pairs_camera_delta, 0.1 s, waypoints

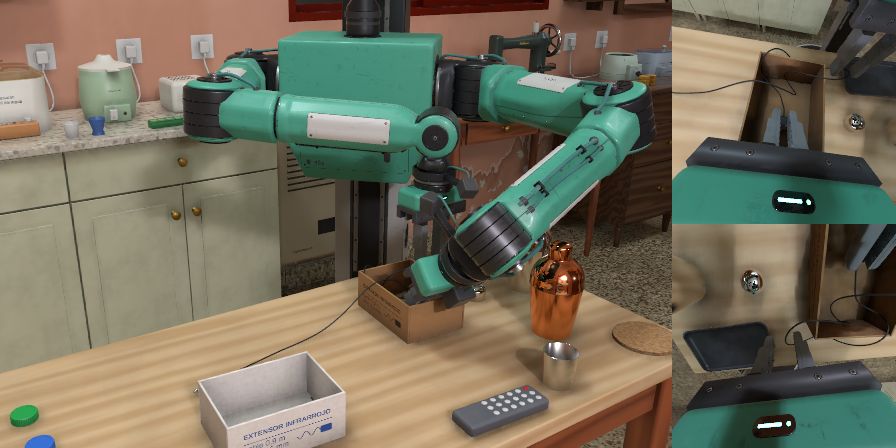R 154 54 1153, -1 94 35, -80 20 -56, 28. L 122 109 1034, -35 43 83, 88 -17 45, 11. Camera 1308, 0 -94 -35

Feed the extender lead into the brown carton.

R: position x=+0 y=+0 z=+0 rotation rx=+0.0 ry=-0.1 rz=-0.1 grip=-28 | L: position x=+0 y=+0 z=+0 rotation rx=+0.2 ry=+0.5 rz=+0.1 grip=-4
